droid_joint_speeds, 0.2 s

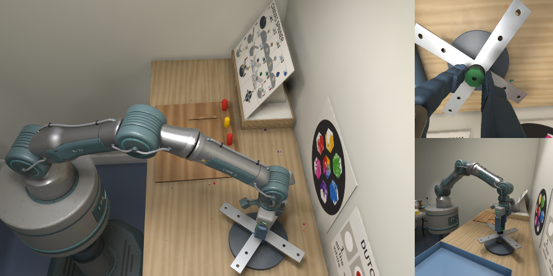R joints 11 56 61 0 63 7, 729 -140 113, -1 0 -100, 32 95 0, 36. Torso joints 263. Base. Camera 547 -657 1260, 0 60 -80, 100 0 0

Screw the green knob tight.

[0.03, 0.10, -0.20, 0.02, 0.11, 1.88, 0.71, 0.000, 0.000, 0.000, 0.00]
